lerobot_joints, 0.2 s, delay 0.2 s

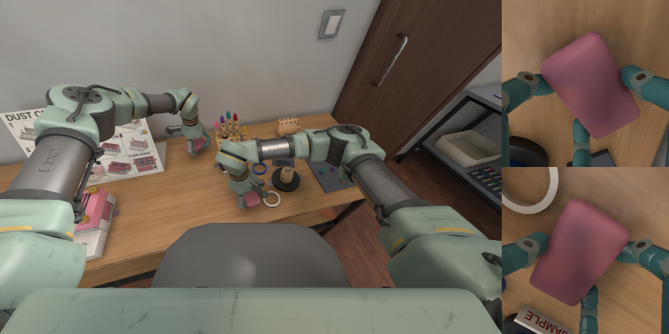R joints 76 7 -95 105 -146 116 129, 401 15 34, 5 -13 -99, -34 93 -14, 59, tips 0 -44 146, 27 21 145, -27 21 145. L joints 93 23 -122 61 -102 75 64, 648 245 43, 10 11 -99, 66 73 15, 60, tips 0 43 147, 28 -21 145, -28 -21 145. Torso joints 342. Base. Head 0 52. Camera 103 1 589, 61 0 -79, 0 -100 0
{"right_j1.pos": 75.8, "right_j2.pos": 7.4, "right_j3.pos": -95.2, "right_j4.pos": 104.5, "right_j5.pos": -146.1, "right_j6.pos": 116.0, "right_j7.pos": 129.2, "right_grip.pos": 41, "right_thumb_x.pos": 0.0, "right_thumb_y.pos": -43.7, "right_thumb_z.pos": 146.2, "right_index_x.pos": 27.1, "right_index_y.pos": 20.8, "right_index_z.pos": 144.9, "right_middle_x.pos": -27.1, "right_middle_y.pos": 20.8, "right_middle_z.pos": 144.9, "left_j1.pos": 93.1, "left_j2.pos": 22.8, "left_j3.pos": -121.9, "left_j4.pos": 60.8, "left_j5.pos": -102.0, "left_j6.pos": 75.1, "left_j7.pos": 64.0, "left_grip.pos": 42, "left_thumb_x.pos": 0.0, "left_thumb_y.pos": 43.2, "left_thumb_z.pos": 146.8, "left_index_x.pos": 27.9, "left_index_y.pos": -21.4, "left_index_z.pos": 145.3, "left_middle_x.pos": -28.2, "left_middle_y.pos": -21.3, "left_middle_z.pos": 145.2, "t1.pos": 341.9, "forward.pos": 0.0, "left.pos": 0.0, "turn_left.pos": 0.0, "pan.pos": 0.0, "tilt.pos": 51.9}

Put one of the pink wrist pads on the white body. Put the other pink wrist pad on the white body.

{"right_j1.pos": 83.6, "right_j2.pos": 11.9, "right_j3.pos": -97.4, "right_j4.pos": 114.7, "right_j5.pos": -141.0, "right_j6.pos": 109.1, "right_j7.pos": 106.3, "right_grip.pos": 31, "right_thumb_x.pos": 0.0, "right_thumb_y.pos": -27.0, "right_thumb_z.pos": 143.0, "right_index_x.pos": 18.5, "right_index_y.pos": 10.5, "right_index_z.pos": 141.7, "right_middle_x.pos": -18.5, "right_middle_y.pos": 10.6, "right_middle_z.pos": 141.7, "left_j1.pos": 106.1, "left_j2.pos": 36.5, "left_j3.pos": -125.4, "left_j4.pos": 98.2, "left_j5.pos": -112.4, "left_j6.pos": 74.5, "left_j7.pos": 77.1, "left_grip.pos": 32, "left_thumb_x.pos": 0.0, "left_thumb_y.pos": 26.5, "left_thumb_z.pos": 143.6, "left_index_x.pos": 18.8, "left_index_y.pos": -10.9, "left_index_z.pos": 142.0, "left_middle_x.pos": -19.3, "left_middle_y.pos": -11.1, "left_middle_z.pos": 141.9, "t1.pos": 341.9, "forward.pos": -0.1, "left.pos": 0.2, "turn_left.pos": 0.0, "pan.pos": -0.1, "tilt.pos": 51.9}
